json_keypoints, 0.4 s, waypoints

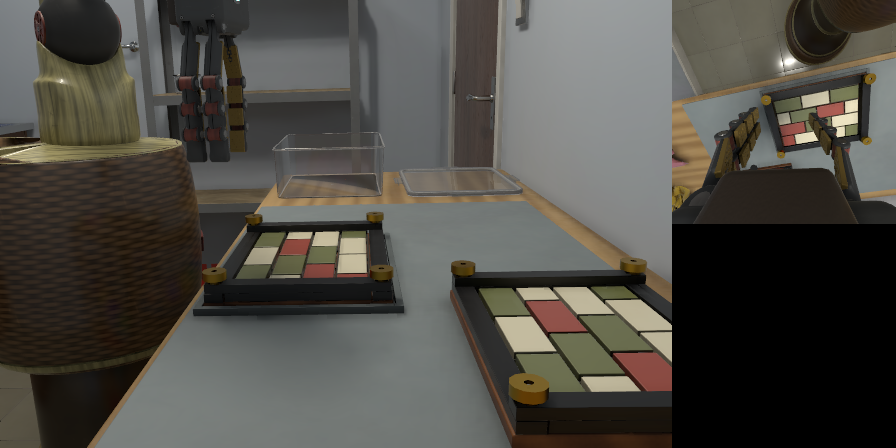R 211 -425 195, 0 -2 -100, 46 89 -1, 80. Camera 140 -1132 268, 26 93 -24, 96 -28 -3
{"arm": {"points": [210.8, -423.4, 314.7, 187.9, -469.6, 195.4, 234.2, -381.3, 194.0]}}

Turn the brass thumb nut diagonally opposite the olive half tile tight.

{"arm": {"points": [216.9, -413.8, 329.3, 198.3, -460.4, 209.5, 236.8, -368.5, 209.1]}}
